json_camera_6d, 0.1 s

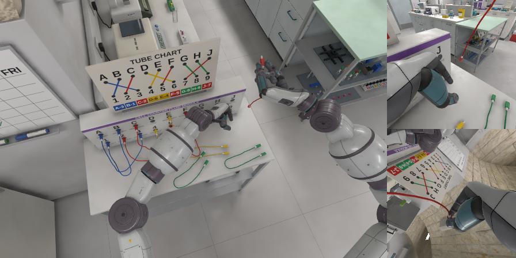R 239 -212 775, -28 -92 26, -95 24 -17, 0, tips 21 44 154, 24 72 156, 9 55 81. L 176 -30 1122, 48 50 72, -27 86 -43, 17, tips 21 -32 153, 23 -84 155, 9 -54 93. Base. Camera 2002, 0 -44 -90
{"right": {"position": [0.239, -0.212, 0.775], "rotation": [-0.096, 0.300, 0.949, -0.954, 0.245, -0.174], "gripper": 0.000, "thumb": [0.021, 0.044, 0.154], "index": [0.024, 0.072, 0.156], "middle": [0.009, 0.055, 0.081]}, "left": {"position": [0.176, -0.030, 1.122], "rotation": [0.835, -0.017, -0.551, -0.265, 0.864, -0.429], "gripper": 0.017, "thumb": [0.021, -0.032, 0.153], "index": [0.023, -0.084, 0.155], "middle": [0.009, -0.054, 0.093]}, "base": [0.000, 0.000, 0.000]}

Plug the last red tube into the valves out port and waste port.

{"right": {"position": [0.239, -0.212, 0.773], "rotation": [-0.097, 0.296, 0.950, -0.954, 0.244, -0.173], "gripper": 0.000, "thumb": [0.022, 0.051, 0.152], "index": [0.025, 0.065, 0.154], "middle": [0.009, 0.055, 0.080]}, "left": {"position": [0.176, -0.031, 1.121], "rotation": [0.835, -0.018, -0.550, -0.264, 0.864, -0.429], "gripper": 0.017, "thumb": [0.021, -0.032, 0.153], "index": [0.022, -0.085, 0.155], "middle": [0.009, -0.054, 0.092]}, "base": [0.000, 0.000, 0.000]}
